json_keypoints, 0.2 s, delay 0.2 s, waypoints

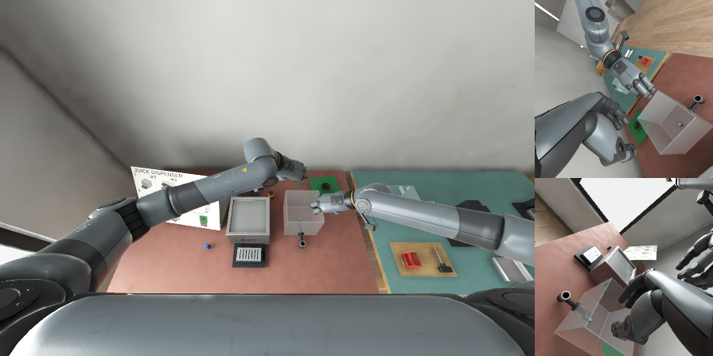R 438 -218 264, 26 1 -97, 7 100 3, 33, tips 17 22 123, 26 71 124, 6 72 124, -13 40 66. L 509 -83 374, 34 -2 -94, 7 100 0, 35, tips 17 -20 124, 26 -71 125, 6 -72 125, -15 -73 121. Base. Head 0 55. Camera 122 0 938, 57 0 -82, 0 -100 0
{"right": {"points": [406.6, -219.0, 379.6, 435.8, -244.5, 263.0, 439.3, -191.7, 264.4], "thumb": [17.0, 21.7, 123.1], "index": [25.7, 70.8, 124.3], "middle": [5.6, 71.5, 124.1], "ring": [-13.1, 40.4, 66.3]}, "left": {"points": [467.7, -80.1, 486.6, 510.7, -55.5, 373.9, 506.8, -110.0, 373.7], "thumb": [16.8, -20.5, 123.8], "index": [25.7, -71.1, 124.9], "middle": [5.6, -72.2, 124.6], "ring": [-14.9, -72.5, 121.1]}, "base": [0.0, 0.0, 0.000], "head": [0.002, 0.958]}

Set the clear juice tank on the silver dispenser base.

{"right": {"points": [458.6, -240.4, 359.4, 497.6, -267.7, 246.1, 498.2, -214.3, 246.0], "thumb": [17.0, 21.3, 123.6], "index": [26.1, 72.2, 124.8], "middle": [5.6, 72.5, 124.1], "ring": [-13.0, 40.3, 67.1]}, "left": {"points": [464.9, -82.1, 400.4, 509.2, -59.2, 287.8, 503.6, -113.8, 287.9], "thumb": [17.1, -20.9, 123.8], "index": [25.7, -72.1, 124.9], "middle": [5.6, -72.4, 124.6], "ring": [-14.9, -72.0, 121.1]}, "base": [0.2, 0.0, 0.000]}
